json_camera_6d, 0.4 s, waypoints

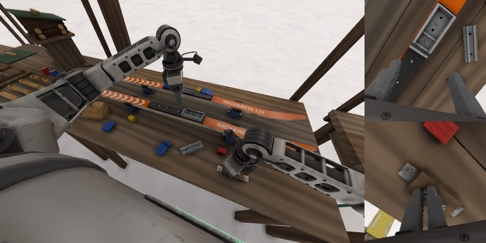R 186 182 466, 0 62 78, 84 -43 34, 8. L -8 -101 504, 16 66 74, 0 75 -67, 68. Base. Head 23 52. Camera 517, 0 -62 -78
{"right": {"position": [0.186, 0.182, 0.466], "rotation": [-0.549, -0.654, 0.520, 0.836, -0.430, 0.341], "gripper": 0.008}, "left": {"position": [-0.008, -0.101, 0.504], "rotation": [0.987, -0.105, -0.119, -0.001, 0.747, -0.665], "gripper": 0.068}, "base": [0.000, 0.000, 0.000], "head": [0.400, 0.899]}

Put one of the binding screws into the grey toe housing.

{"right": {"position": [0.179, 0.153, 0.450], "rotation": [-0.581, -0.637, 0.506, 0.814, -0.456, 0.361], "gripper": 0.000}, "left": {"position": [-0.079, -0.127, 0.490], "rotation": [0.883, -0.419, 0.211, 0.450, 0.627, -0.636], "gripper": 0.068}, "base": [0.000, 0.000, 0.000], "head": [0.399, 0.898]}
